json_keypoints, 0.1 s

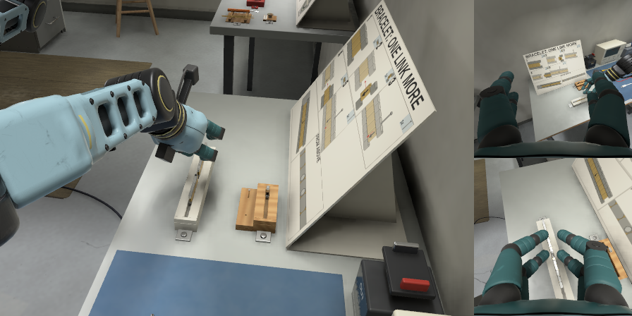R 480 74 96, 33 60 -73, 87 -49 0, 12, tips 19 -14 131, 19 14 131, -19 14 131, -19 -14 131. L 386 309 393, 84 -46 -30, -51 -85 -15, 112, tips 19 66 131, 19 -66 131, -19 -66 131, -19 66 131. Base. Camera 461 -543 527, 11 79 -60, 99 -11 3
{"right": {"points": [440.0, 1.7, 183.2, 466.2, 81.6, 96.1, 494.1, 66.1, 96.0], "thumb": [18.6, -14.1, 131.1], "index": [18.6, 14.1, 130.9], "middle": [-18.6, 13.9, 131.1], "ring": [-18.6, -14.0, 131.2]}, "left": {"points": [285.5, 364.1, 428.3, 352.6, 253.6, 383.2, 420.0, 365.1, 402.5], "thumb": [18.6, 66.1, 131.0], "index": [18.6, -66.2, 131.0], "middle": [-18.6, -66.2, 131.0], "ring": [-18.6, 66.2, 131.0]}, "base": [0.0, 0.0, 0.000]}

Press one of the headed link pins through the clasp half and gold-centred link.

{"right": {"points": [447.9, -17.8, 168.5, 462.2, 76.0, 93.2, 492.5, 65.8, 93.2], "thumb": [18.6, -13.6, 131.2], "index": [18.6, 13.8, 131.2], "middle": [-18.6, 13.7, 131.2], "ring": [-18.6, -13.9, 131.2]}, "left": {"points": [285.6, 364.0, 428.2, 352.8, 253.6, 383.0, 420.1, 365.1, 402.5]}}
